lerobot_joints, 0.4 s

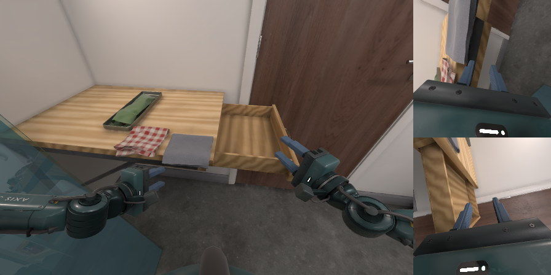R joints 68 78 -100 136 -49 -41 29, 461 -198 881, 91 43 0, 0 -1 100, 47. L joints 84 65 -119 140 -7 -53 12, 425 157 782, 81 -35 -48, -50 5 -87, 35. Torso joints 240. Base. Head 2 38. Camera 116 3 1181, 79 3 -61, 4 -100 0
{"right_j1.pos": 67.7, "right_j2.pos": 78.2, "right_j3.pos": -99.5, "right_j4.pos": 135.9, "right_j5.pos": -48.8, "right_j6.pos": -40.7, "right_j7.pos": 28.7, "right_grip.pos": 42, "left_j1.pos": 84.1, "left_j2.pos": 65.0, "left_j3.pos": -119.1, "left_j4.pos": 140.0, "left_j5.pos": -7.3, "left_j6.pos": -52.8, "left_j7.pos": 12.0, "left_grip.pos": 32, "t1.pos": 240.2, "forward.pos": 0.0, "left.pos": 0.0, "turn_left.pos": 0.0, "pan.pos": 2.1, "tilt.pos": 37.9}

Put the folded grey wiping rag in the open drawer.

{"right_j1.pos": 65.4, "right_j2.pos": 61.9, "right_j3.pos": -105.2, "right_j4.pos": 141.0, "right_j5.pos": -43.4, "right_j6.pos": -63.2, "right_j7.pos": 14.6, "right_grip.pos": 42, "left_j1.pos": 76.9, "left_j2.pos": 63.8, "left_j3.pos": -118.2, "left_j4.pos": 139.9, "left_j5.pos": -24.8, "left_j6.pos": -59.5, "left_j7.pos": 17.1, "left_grip.pos": 35, "t1.pos": 239.9, "forward.pos": 0.0, "left.pos": -0.2, "turn_left.pos": 0.0, "pan.pos": 2.1, "tilt.pos": 37.9}
